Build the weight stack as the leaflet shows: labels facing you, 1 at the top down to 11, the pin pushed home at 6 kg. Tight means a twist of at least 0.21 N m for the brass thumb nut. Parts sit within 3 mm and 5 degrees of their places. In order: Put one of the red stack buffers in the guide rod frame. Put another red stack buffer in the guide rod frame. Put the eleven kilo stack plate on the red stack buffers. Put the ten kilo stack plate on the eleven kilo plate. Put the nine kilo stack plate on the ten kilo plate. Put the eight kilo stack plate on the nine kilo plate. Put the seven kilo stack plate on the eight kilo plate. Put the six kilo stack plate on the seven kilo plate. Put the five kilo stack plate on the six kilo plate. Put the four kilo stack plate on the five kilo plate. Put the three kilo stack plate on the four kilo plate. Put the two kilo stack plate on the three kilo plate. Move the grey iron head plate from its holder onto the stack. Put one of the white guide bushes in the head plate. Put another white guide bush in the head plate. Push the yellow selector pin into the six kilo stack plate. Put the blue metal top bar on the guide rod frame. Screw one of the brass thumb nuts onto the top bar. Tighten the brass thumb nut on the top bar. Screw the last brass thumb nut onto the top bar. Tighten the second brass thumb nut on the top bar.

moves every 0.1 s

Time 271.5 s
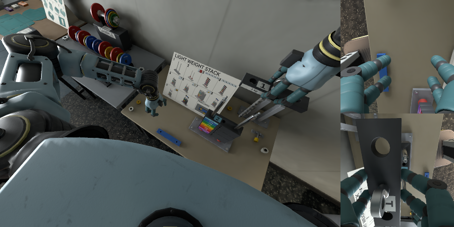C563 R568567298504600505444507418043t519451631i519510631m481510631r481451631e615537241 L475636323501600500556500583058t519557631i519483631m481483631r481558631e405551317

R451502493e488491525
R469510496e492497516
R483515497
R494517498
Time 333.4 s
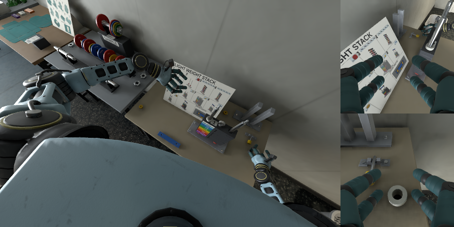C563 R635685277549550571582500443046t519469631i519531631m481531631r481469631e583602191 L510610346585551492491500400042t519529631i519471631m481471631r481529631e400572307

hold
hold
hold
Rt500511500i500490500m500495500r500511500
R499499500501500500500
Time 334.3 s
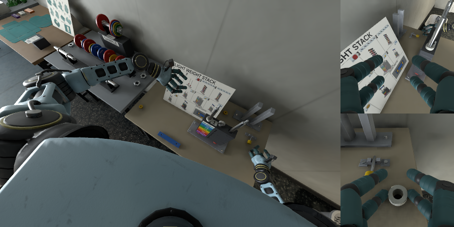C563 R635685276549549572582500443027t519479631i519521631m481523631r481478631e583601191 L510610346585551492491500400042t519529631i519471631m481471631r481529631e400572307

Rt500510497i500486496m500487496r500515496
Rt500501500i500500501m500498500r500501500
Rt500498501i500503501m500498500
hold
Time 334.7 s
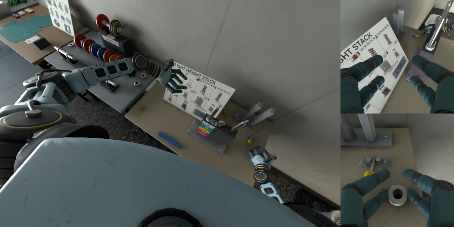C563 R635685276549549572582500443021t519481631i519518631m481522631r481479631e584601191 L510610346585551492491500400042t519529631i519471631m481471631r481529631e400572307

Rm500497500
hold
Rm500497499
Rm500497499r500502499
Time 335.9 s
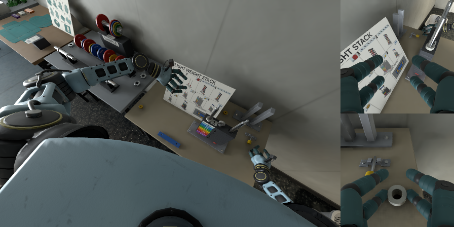C563 R635685277549549572582500443025t519480631i519521631m481521631r481478631e594595195 L510610346585551492491500400042t519529631i519471631m481471631r481529631e400572307

R500493498
R501485498
R500477498m500496499
R500472499
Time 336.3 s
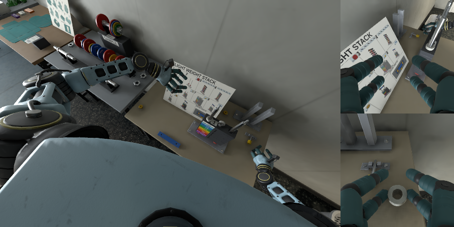C563 R635680276550549572582500443025t519480631i519521631m481521631r481479631e600590196 L510610346585551492491500400042t519529631i519471631m481471631r481529631e399572307

R499472500500497500500r500505499
R499473501500493500500
R498470502500487500500m500495499
R496465503500482500500
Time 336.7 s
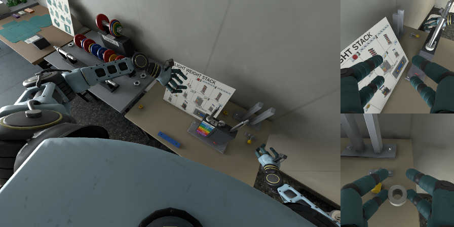C563 R635670277543550575587500450025t519480631i519521631m481521631r481479631e605581193 L510610346585551492491500400042t519529631i519471631m481471631r481529631e400572307

R492459504500478500500
R488455506500476500500
R483451509501475500500
R478447511501475500500
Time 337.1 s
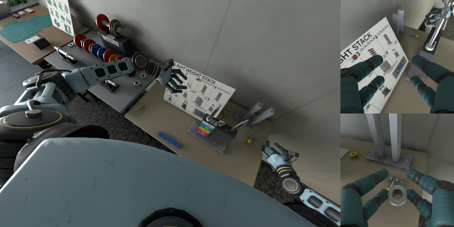C563 R630656279522550584597500475025t519480631i519521631m481521631r481479631e613565194 L510610346585551492491500400042t519529631i519471631m481471631r481529631e399572308

R473444513501476500500m500494499
R469442513500476500500e511438519 Le500499500
R466441514500477500500r500506499
R464440513500479500500
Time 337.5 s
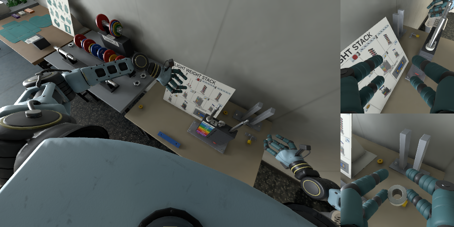C563 R620637284500550587600500501025t519480631i519521631m481521631r481479631e618544200 L510610346585551492491500400042t519529631i519471631m481471631r481529631e399572307

R463441513501480500500
R461442513501481501500
R460443513501481501500r500506498
R459444512500481501500
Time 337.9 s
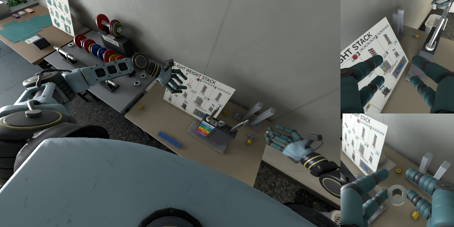C563 R607619288481550585598500521025t519480631i519521631m481521631r481479631e616525206 L510610346585551492491500400042t519529631i519471631m481471631r481529631e399572307

R458444511501482500500
R456445510501482500500m500494498r500506498
R455445510501482500500
R454446509501481501500e473460504
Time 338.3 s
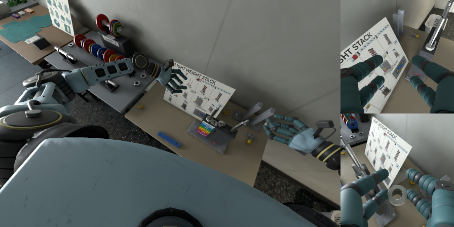C563 R593601292465550579591500540025t519480631i519521631m481521631r481479631e608508210 L510610346585551492491500400042t519529631i519471631m481471631r481529631e399572307

R452449508500480501500e476470495
R451453507500479501500e481480489
R456465505500480500500e489489493
R463479503501481500500r500507498e498499499
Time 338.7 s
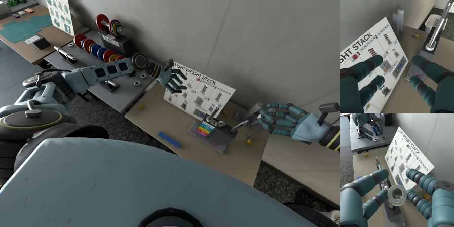C563 R578587294448550569580500560025t519480631i519521631m481521631r481479631e601499208 L510610346585551492491500400042t519529631i519471631m481471631r481529631e400572307

R474497502501483500500m500493498e510511505
R484511502501486501500e517518510
R493518501e519520511
R497519499e516518508
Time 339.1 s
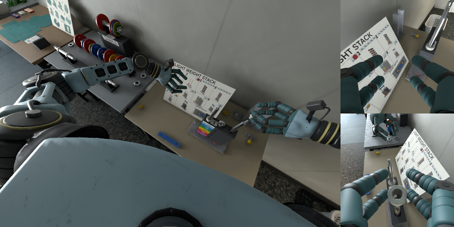C563 R572590294438549561571501571025t519480631i519521631m481521631r481479631e605503210 L510610346585551492491500400042t519529631i519471631m481471631r481529631e400572307

R499513498e510512504
R499507498e505507502
Re502503502
hold
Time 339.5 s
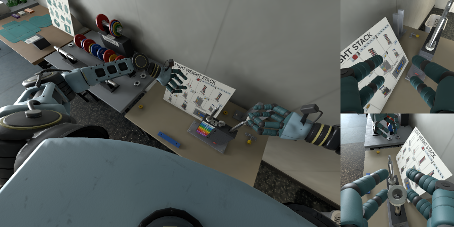C563 R572593294438549561570500571025t519480631i519521631m481521631r481479631e607507211 L510610346585551492491500400042t519529631i519471631m481471631r481529631e399572307

hold
hold
R498502500499500499500
R497505501
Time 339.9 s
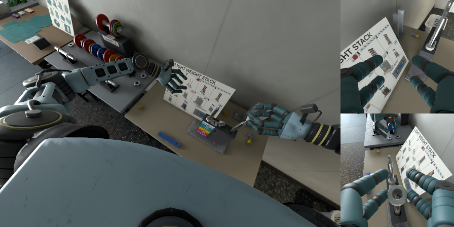C563 R572593295438550561570500571025t519480631i519521631m481521631r481479631e607507212 L510610346585551492491500400042t519529631i519471631m481471631r481529631e399572307

R497511501
R498515500r500508498
R499517499
R500516499
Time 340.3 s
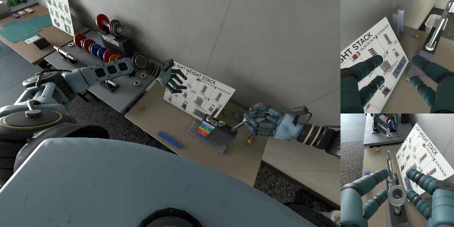C563 R571598295438550561570501571025t519480631i519521631m481521631r481479631e610510213 L510610346585551492491500400042t519529631i519471631m481471631r481529631e400572307

R500513499
R500510499
R499506499m500492498
R499503499
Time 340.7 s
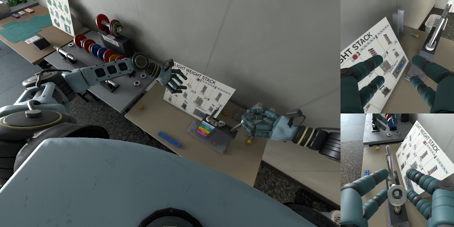C563 R571601295438550561570501571025t519480631i519521631m481521631r481479631e612514214 L510610346585551492491500400042t519529631i519471631m481471631r481529631e400572307

hold
hold
Rr500508497
hold
R500504499
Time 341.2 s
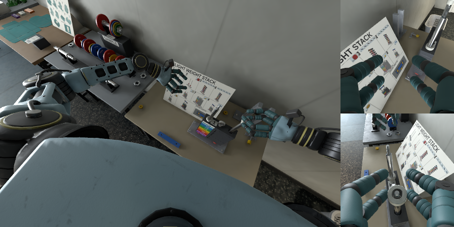C563 R571601295438550561570501571025t519480631i519521631m481521631r481479631e612514214 L510610346585551492491500400042t519529631i519471631m481471631r481529631e400572307

R500512499
R500524499
R499537499m500492497
R500545499
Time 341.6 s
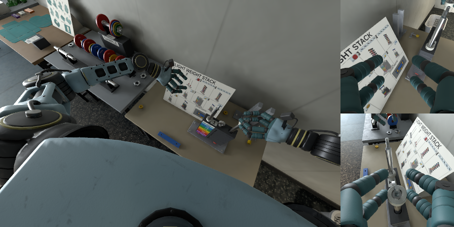C563 R571608295438550561570501571025t519480631i519521631m481520631r481479631e615521215 L510610346585551492491500400042t519529631i519471631m481471631r481529631e400572307

R500548499r500509498
R500544499m500493498
R500538498
R499530498
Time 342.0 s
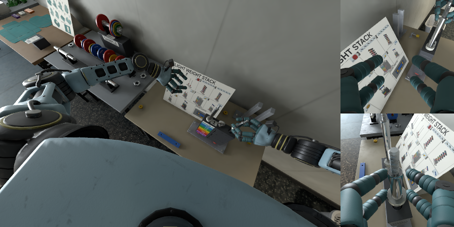C563 R571623295438550561570501571025t519480631i519521631m481520631r481478631e619535217 L510610346585552493491500400042t519529631i519471631m481471631r481529631e399572307

R499523498r500510498
R499515499
R501509500
R500504501
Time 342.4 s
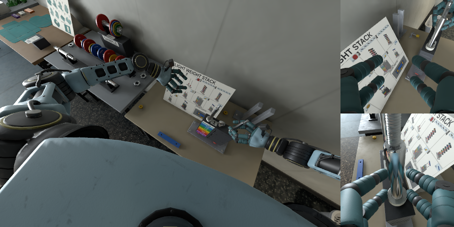C563 R571629295438550561570501571025t519480631i519521631m481520631r481479631e620541218 L510610346585552492491500400042t519529631i519471631m481471631r481529631e399572307

hold
R498500501r500510497
R498500500
R498500499m500494499
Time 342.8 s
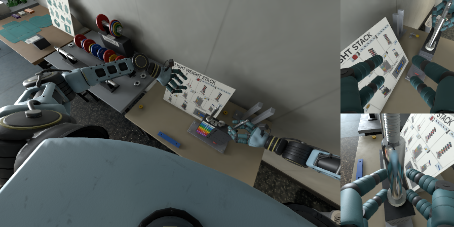C563 R571630295438550561570501571025t519480631i519521631m481520631r481479632e620541219 L510610346585551492491500400042t519529631i519471631m481471631r481529631e400572308

R498500498
hold
R499500498
R499500498r500510497
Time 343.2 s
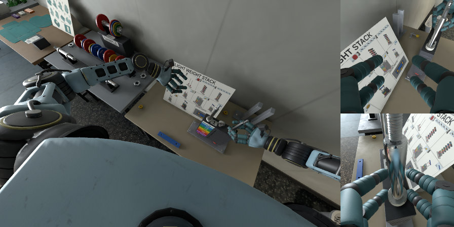C563 R571630295439550561571501571025t519480631i519521631m481521631r481480631e620541218 L510610346585551492491500400042t519529631i519471631m481471631r481529631e399572307

R500500498
R501500498
Rm500492498
R501500500r500509497
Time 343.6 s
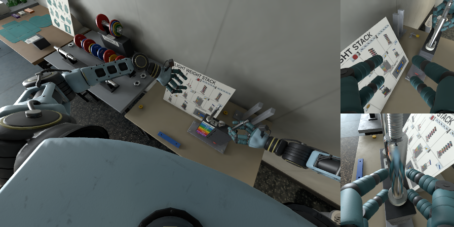C563 R571630294438550561570501571025t519480631i519521631m481522631r481480631e620541218 L510610346585551492491500400042t519529631i519471631m481471631r481529631e399572307

R501500501
hold
R500500501m500492498
hold
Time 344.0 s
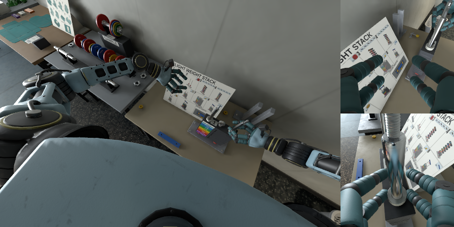C563 R571631295438550561570501571025t519480631i519521631m481520631r481479631e620541219 L510610346585551492491500400042t519529631i519471631m481471631r481529631e400572307

R499502500
R499502499
hold
hold
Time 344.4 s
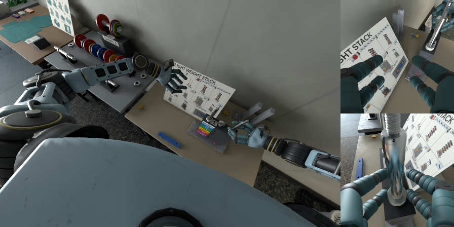C563 R571631295438550561570501571025t519480631i519521631m481520631r481479631e620542219 L510610346585551492491500400042t519529631i519471631m481471631r481529631e400572307

hold
R499501499
R499503499
hold
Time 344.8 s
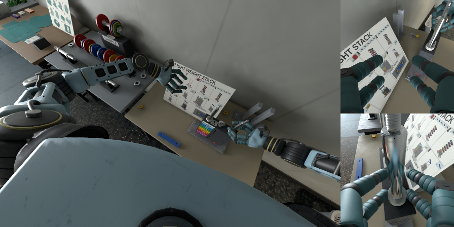C563 R571632295438550561570501571025t519480631i519521631m481520631r481479631e620542219 L510610346585551492491500400042t519529631i519471631m481471631r481529631e400572307

hold
Rm500493497r500511496
hold
hold
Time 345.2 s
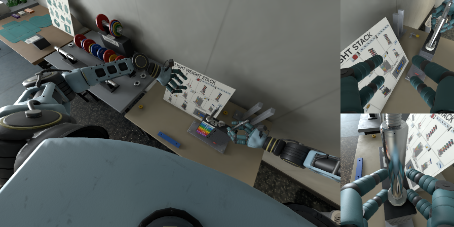C563 R571632295438550561570501571025t519480631i519521631m481521631r481480631e620543219 L510610346585551492491500400042t519529631i519471631m481471631r481529631e399572307

Rt500491500i500508500m500502498r500501498
Rm500503499r500499498
Rm500504499r500498499
R500500499m500505500r500497499
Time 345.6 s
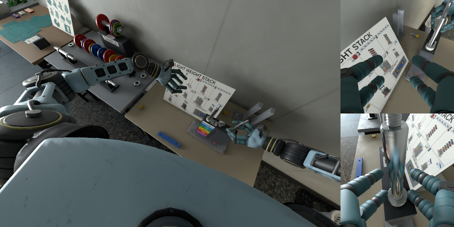C563 R571632295438550561570501571040t519472631i519527631m481524630r481478629e620543219 L510610346585551492491500400042t519529631i519471631m481471631r481529631e400572307

Ri500502500m500505501r500496500
Rr500495501
Rr500495502
hold
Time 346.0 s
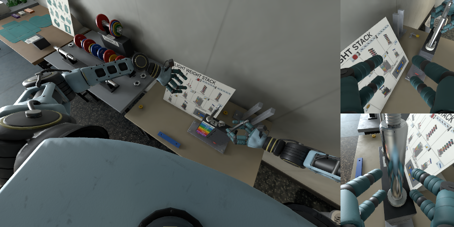C563 R571632295438550561570501571042t519471631i519529631m481528631r481473630e620543219 L510610346585551492491500400042t519529631i519471631m481471631r481529631e399572307

hold
R504496495
R509492490
R515486484
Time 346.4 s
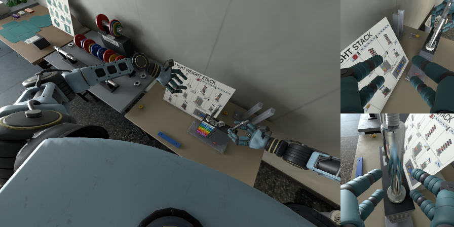C563 R573631293439550561571500571042t519471631i519529631m481528631r481471631e620542218 L510610345585551492491500400042t519529631i519471631m481471631r481529631e399572307

R519483479
R523479475500499500500
R528477471
R534474465
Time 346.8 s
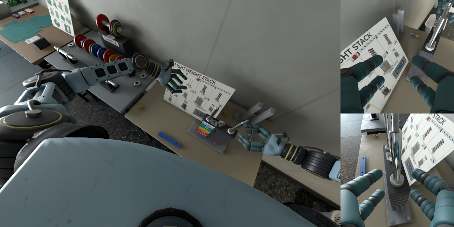C563 R581625285438550560570500571042t519471631i519529631m481528631r481471631e619533213 L510610346585551492491500400042t519529631i519471631m481471631r481529631e399572307

R539472461
R537473462
R531477469
R519485480500500500500
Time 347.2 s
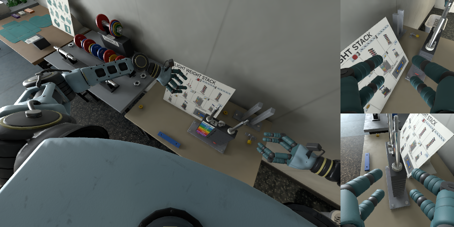C563 R593616274438550561570500571042t519471631i519529631m481528631r481471631e614520211 L510610346585551492491500400042t519529631i519471631m481471631r481529631e399572307

hold
R503497496
hold
hold
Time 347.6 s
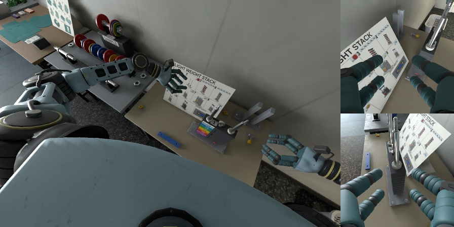C563 R594615273438550560570501571042t519471631i519529631m481528631r481471631e613518211 L510610346585551492491500400042t519529631i519471631m481471631r481529631e399572307

hold
R500500499
R503502501502500496500
R510505505505501491500
R520508510509502483500
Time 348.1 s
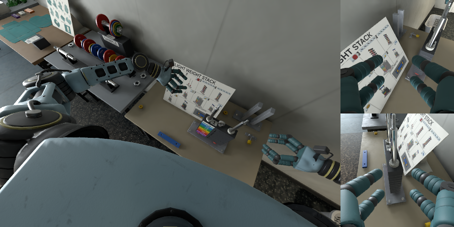C563 R596616274441552562570494571042t519471631i519529631m481528631r481471631e614518210 L510610346585551492491500400042t519529631i519471631m481471631r481529631e399572307

R531512515513502475500
R542515518514502467500e503514485
R552518519514502460500e504519484
R559521518512501454500e504522482
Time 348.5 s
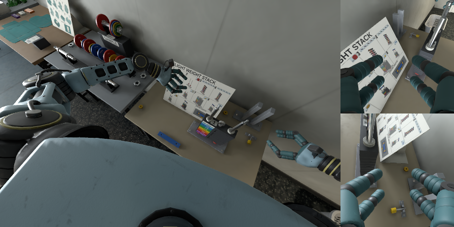C563 R611622280463559572563458566042t519471631i519529631m481528631r481471631e615522206 L510610346585551492491500400042t519529631i519471631m481471631r481529631e399572307

R565523516508500449500e504527480
R566525513503498446500e504532480
R565528508495496446500e504536483
R559530504488492447500
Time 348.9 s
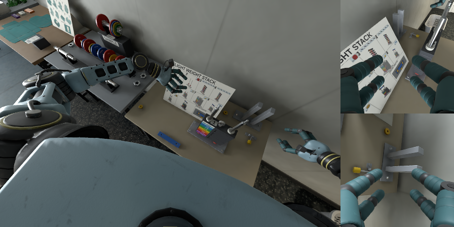C563 R633631284499568573525429566042t519471631i519529631m481528631r481471631e616532200 L510610346585552492491500400042t519529631i519471631m481471631r481529631e399572307

R550533500480488451500e504543493
R539533499474483456500e504543499
R526533498468479463500e503542505
R513532498464474471500e503543510
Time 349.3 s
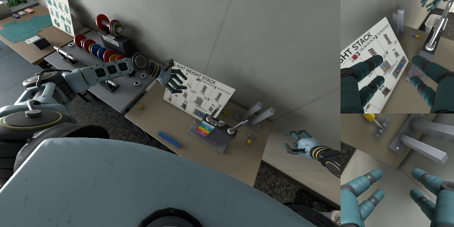C563 R647642284523581554479450584042t519471631i519529631m481528631r481471631e617546198 L510610346585552492491500400042t519529631i519471631m481471631r481529631e399572307

R501528498463470478500e502540516
R491523498463466486500
R485517497465466493500
R481511495468467500500
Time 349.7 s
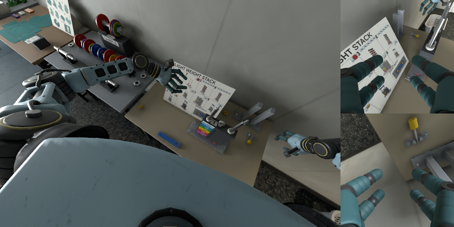C563 R645650282522594527442491581042t519471631i519529631m481528631r481471631e618557203 L510610346585552492491500400042t519529631i519471631m481471631r481529631e399572307

R480506492472471506500
R481501490477475510500
R483498489482480512500e500508514
R485496491487485512500e501503513
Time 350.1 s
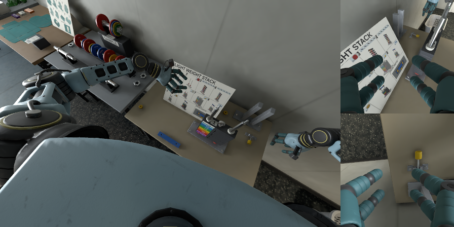C563 R639651279507600506422502563042t519471631i519529631m481528631r481471631e618562208 L510610346585552492491500400042t519529631i519471631m481471631r481529631e399572307

R489496493491490510500e501502511
R493497496495494506500e500502506
hold
hold
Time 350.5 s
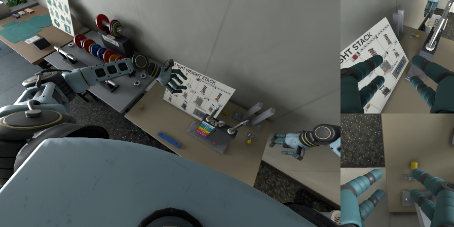C563 R637651277500600500418500557042t519471631i519529631m481528631r481471631e618563210 L510610346585551492491500400042t519529631i519471631m481471631r481529631e399572307

R499499499
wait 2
R498508505499500500500t500504499i500495499m500495499r500505499
R497519512t500514496i500479494m500480494r500521494
R494535523499500501500t500505499i500492498m500493499r500508498
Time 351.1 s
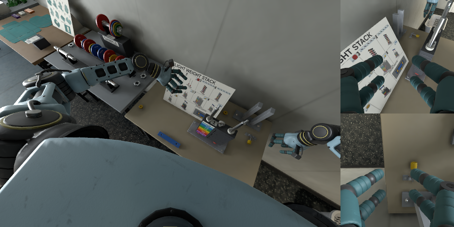C563 R636653279500600499418500557033t519475630i519524630m481524630r481476630e617565213 L510610346585551492491500400042t519529631i519471631m481471631r481529631e399572307

R491547530499500501500t500515496i500477492m500478493r500523492
R487555533t500495502i500508503m500508503r500492503
R485557532500499499500
R485550525501499498500
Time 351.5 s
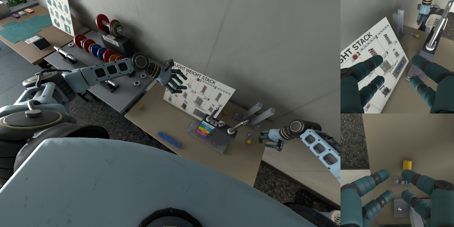C563 R633670289498600498418499557023t519479630i519518629m481518629r481483629e612578226 L510610345585552492491500400042t519529631i519471631m481471631r481529631e399572307

R487540517
R491524509502500498500
R495512504
hold
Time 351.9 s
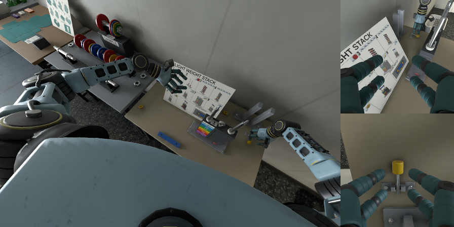C563 R630680294500600499417500556033t519475631i519524631m481524631r481476631e607584233 L510610345585551492491500400042t519529631i519471631m481471631r481529631e399572307

hold
hold
hold
R499507499500499500500
R499515498
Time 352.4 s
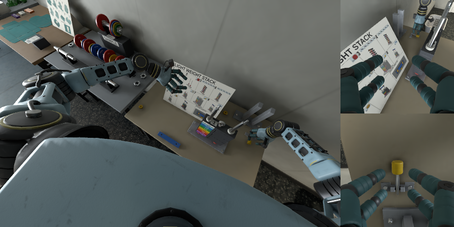C563 R630681294500600500417500556034t519475631i519525631m481524631r481476631e606585234 L510610345585551492491500400042t519529631i519471631m481471631r481529631e399572307

R499521498
R499522499
R499520500
R499516499
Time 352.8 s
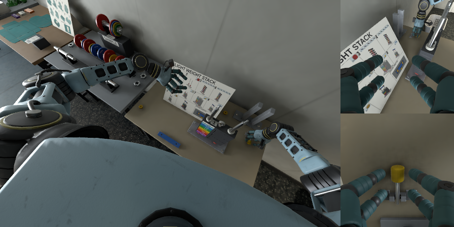C563 R630688294499600500417500556034t519475631i519525631m481524631r481476631e602588238 L510610345585552492491500400042t519529631i519471631m481471631r481529631e399572307

R499510499501500499500
hold
R499501499
hold
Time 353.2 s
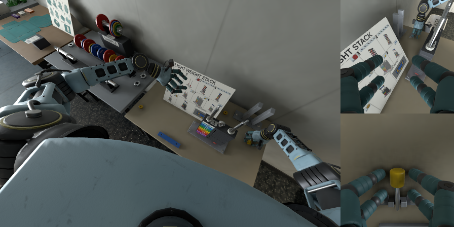C563 R630691294500600500417500556034t519475631i519525631m481524631r481476631e600590240 L510610345585551492491500400042t519529631i519471631m481471631r481529631e399572307

hold
Rt500505500i500495500m500495500r500506500
hold
Ri500494500
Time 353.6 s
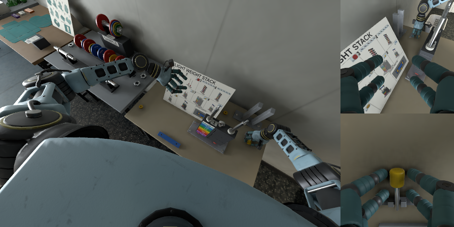C563 R630691294500600500417500556027t519479631i519521631m481521631r481480631e600590240 L510610345585551492491500400042t519529631i519471631m481471631r481529631e400572307

Rt500505500i500494500m500495500r500506500
Rt500505500i500494500m500495500r500506500
Ri500494500m500495500r500506500
Rt500499500i500497500m500495500r500506500
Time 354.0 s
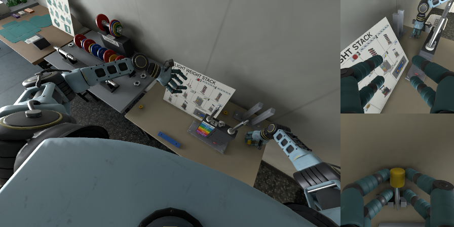C563 R630691294500600500417500556019t519483631i519518632m481516631r481486631e600590240 L510610345585551492491500400042t519529631i519471631m481471631r481529631e400572307

Rt500499500i500499500m500495500r500506500
Rm500495500r500506500
Rm500495500r500506500
Rm500495500r500501499
